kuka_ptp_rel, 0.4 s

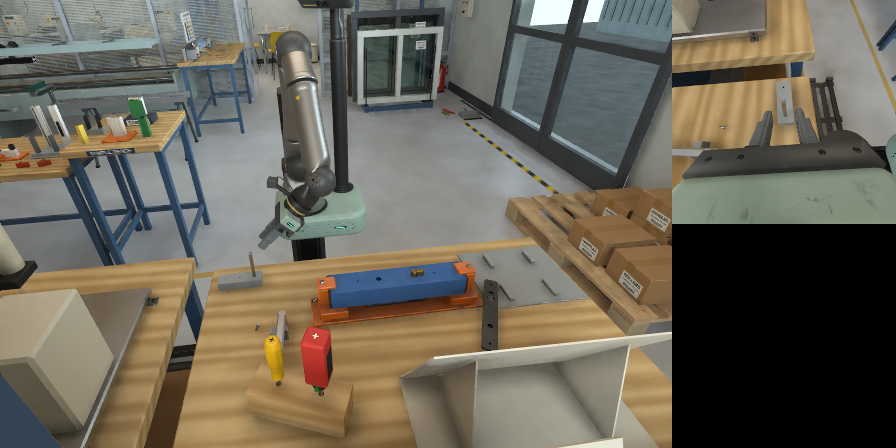R joints -2 11 5 131 -55 61 -45, 400 -116 143, 0 -71 -70, -100 -1 0, 32. Torso joints 481. Base. Camera 1235 -1 716, -83 8 -54, 12 99 -4

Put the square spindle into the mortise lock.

PTP_REL {A1 2.88, A2 4.04, A3 -3.11, A4 1.88, A5 -6.32, A6 -6.86, A7 3.88}
GRIP(30.0)
